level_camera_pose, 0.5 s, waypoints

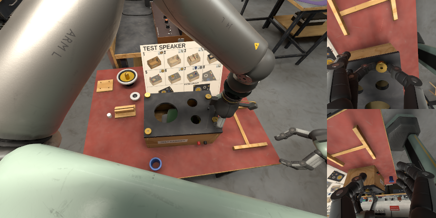R 428 510 148, -57 82 7, -12 0 -99, 70, tips 0 -45 145, 23 44 147, 0 43 147, -23 43 147. L 210 510 271, 0 100 1, -22 1 -98, 21, tips 0 20 144, 23 -78 145, 0 -18 146, -23 -78 145. Base. Camera 1473, 0 85 53, 100 0 0
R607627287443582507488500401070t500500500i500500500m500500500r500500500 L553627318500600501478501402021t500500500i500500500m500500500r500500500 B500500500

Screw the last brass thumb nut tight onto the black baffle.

R607627287443582507488501401071r500501500 L552627318500600500525501403026t500504500i500499499m500497500
